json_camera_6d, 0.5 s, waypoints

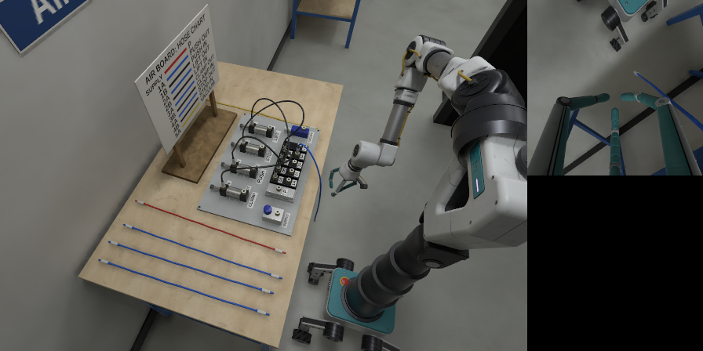R 313 65 1323, -18 50 85, -98 -7 -17, 25, tips 0 -19 200, 16 9 199, -17 9 199. Base. Camera 1841, -1 -56 -83
{"arm": {"position": [0.313, 0.065, 1.323], "rotation": [0.023, 0.863, -0.505, -0.984, -0.071, -0.166], "gripper": 0.025, "thumb": [0.000, -0.019, 0.200], "index": [0.016, 0.009, 0.199], "middle": [-0.017, 0.009, 0.199]}, "base": [0.000, 0.000, 0.000]}

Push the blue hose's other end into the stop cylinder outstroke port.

{"arm": {"position": [0.260, 0.167, 1.354], "rotation": [-0.044, 0.857, -0.514, -0.982, -0.131, -0.134], "gripper": 0.026, "thumb": [0.000, -0.019, 0.200], "index": [0.017, 0.009, 0.199], "middle": [-0.017, 0.010, 0.199]}, "base": [0.000, 0.001, 0.000]}
